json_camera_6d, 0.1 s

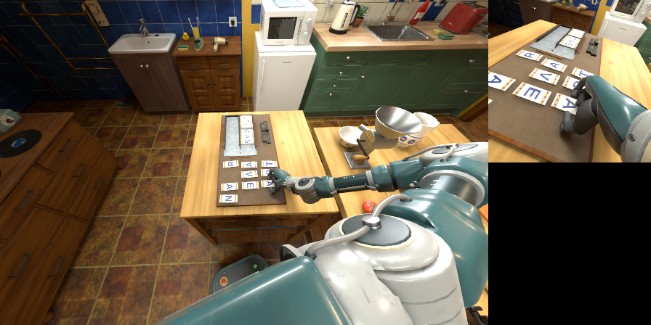R 112 100 744, -44 51 74, -4 -84 55, 20, tips 17 23 107, 17 72 108, 7 44 74, -10 40 66, -22 40 59. Base. Head -22 56. Camera 683, 0 -56 -83
{"arm": {"position": [0.112, 0.100, 0.744], "rotation": [-0.895, -0.211, -0.393, -0.043, -0.836, 0.547], "gripper": 0.020, "thumb": [0.017, 0.023, 0.107], "index": [0.017, 0.072, 0.108], "middle": [0.007, 0.044, 0.074], "ring": [-0.010, 0.040, 0.066], "little": [-0.022, 0.040, 0.059]}, "base": [0.000, 0.000, 0.000], "head": [-0.385, 0.973]}

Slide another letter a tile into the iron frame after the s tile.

{"arm": {"position": [0.112, 0.104, 0.746], "rotation": [-0.895, -0.216, -0.391, -0.044, -0.828, 0.559], "gripper": 0.022, "thumb": [0.016, 0.019, 0.107], "index": [0.017, 0.067, 0.108], "middle": [0.007, 0.044, 0.074], "ring": [-0.010, 0.040, 0.065], "little": [-0.022, 0.040, 0.059]}, "base": [0.000, 0.000, 0.000], "head": [-0.385, 0.973]}
